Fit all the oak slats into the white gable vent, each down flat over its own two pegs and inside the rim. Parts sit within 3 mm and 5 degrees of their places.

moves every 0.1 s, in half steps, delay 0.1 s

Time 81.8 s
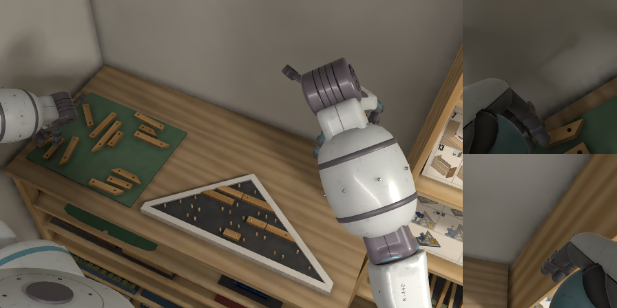C551 R567705433500600501578499562119t521486652i530630654m506630655e579710323 L361831531500600500591500460025t522465654i534419655m509419655e322724438

L503530505
L501534502
L500530500
L501522498
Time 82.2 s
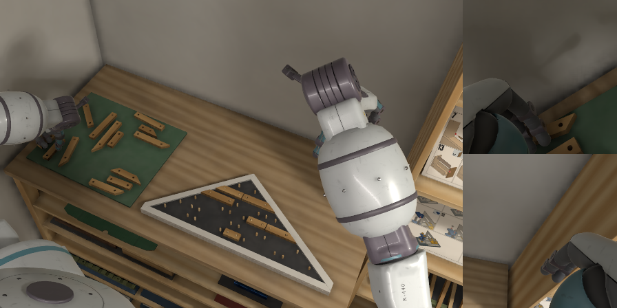C551 R567705433500600501578499562119t521486652i530630654m506630655e579710323 L361838532500600500592500460025t522465654i534419655m509419655e325727441

L500514500
L498508499
L498504499
L498504499498500499500t500500499
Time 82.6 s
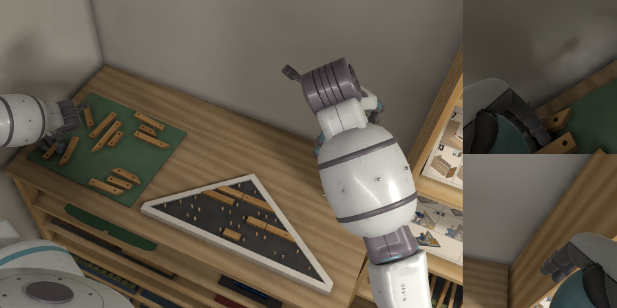C551 R567705433500600501578499562119t521486652i530630654m506630655e578710323 L361840532500600500591500460025t522465654i534419655m509419655e326727442

hold
hold
L500502500
Lt499499500i500502500m500502500
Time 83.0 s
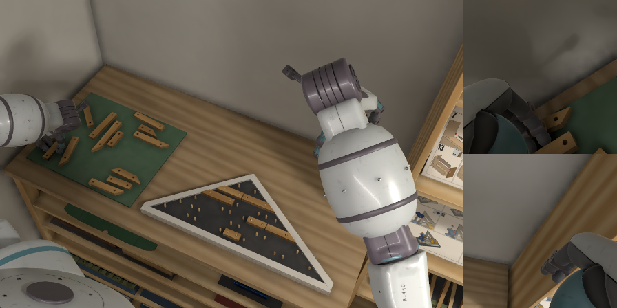C551 R567705433500600501578499562119t521486652i530630654m506630655e579710323 L361840532500600500591500460025t522465653i534419655m509419654e326727442

Lt500496500i500506500m500505500
L500500500
Lt500496500i500506500m500505500
Lt500499500i500502500m500501500
Lt500497499i499502499m500501499
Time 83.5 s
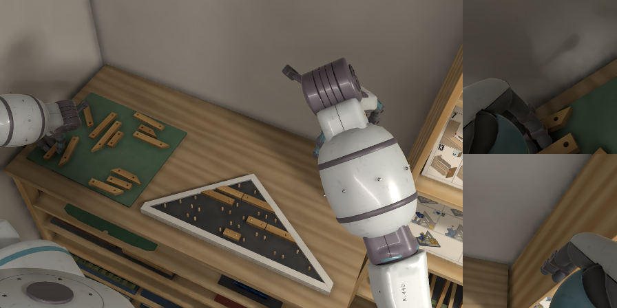C551 R567705433500600501578499562119t521486652i530630654m506630655e579710323 L361840532500600500591500460019t522464653i534424655m509424655e326727442

L500500500
L500494500t500495499i500503499m500503499
L500488500
L500478500
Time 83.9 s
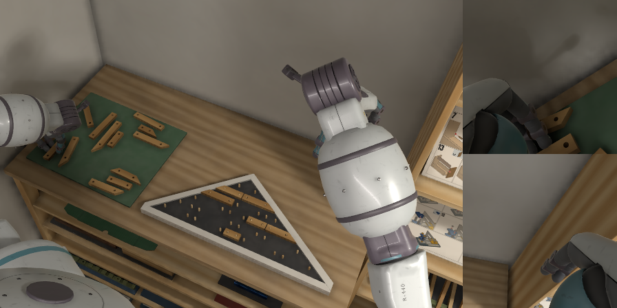C551 R567705433500600501578499562119t521486652i530630654m506630655e579710323 L361839532500600500591500460018t521464653i534425655m509424654e325727441

L502468499e490498491
L516458494500504500500e485494486
L534454489500510500500e485494486
L560460479500518500500
